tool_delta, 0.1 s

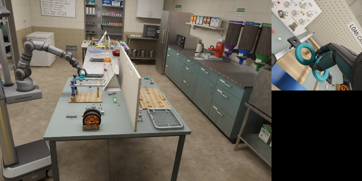R -451 610 1713, 1 100 -1, 98 -1 21, 29, tips 13 22 104, 17 63 105, 3 64 105. Base. Camera 831, 3 38 92, 100 -8 0

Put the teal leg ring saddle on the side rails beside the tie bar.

R499498506501501499485t501510498i500494499m500496499 B500500500
